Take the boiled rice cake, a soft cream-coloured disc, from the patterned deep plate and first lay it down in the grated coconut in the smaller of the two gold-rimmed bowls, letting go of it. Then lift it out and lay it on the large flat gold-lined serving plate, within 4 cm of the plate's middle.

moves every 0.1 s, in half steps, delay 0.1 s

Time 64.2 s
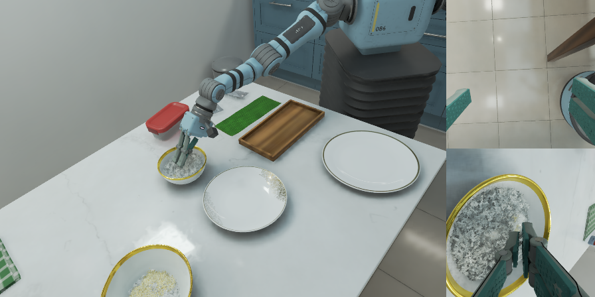C541 R443654419449573455445432452004e515613487 L683661402479595478432502573120e691634468

hold
hold
hold
hold
hold
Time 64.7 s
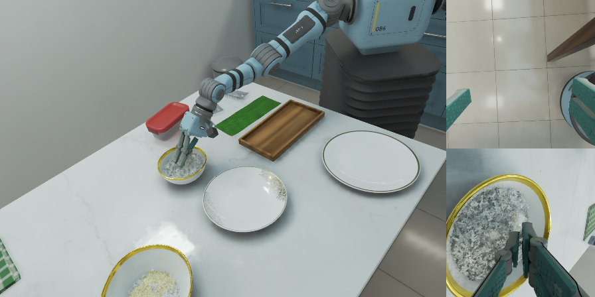C541 R443654419449573455445432452004e515613487 L683661402479595478432502573120e691634468

hold
hold
hold
hold
hold
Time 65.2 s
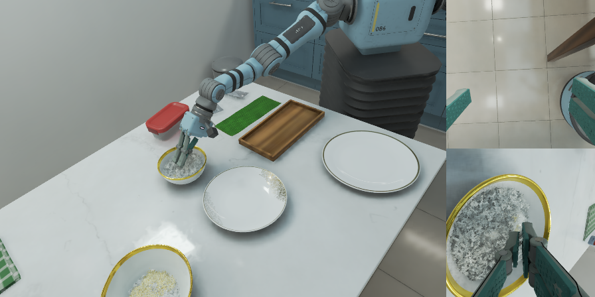C541 R443654419449573455445432452004e515613487 L683661402479595478432502573120e691634468

hold
hold
hold
hold
hold
